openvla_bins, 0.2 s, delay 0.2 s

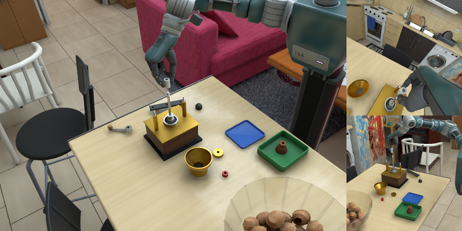R -20 -102 924, 20 84 50, -84 42 -36, 5, tips 16 33 124, 16 60 125, 7 45 62, -10 43 56, -22 41 51. Camera 796, -7 -74 -67

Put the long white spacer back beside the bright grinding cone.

128 130 130 128 128 128 0 128 128 128 128 128 128 128 128 128 128 128 128 128 128 128
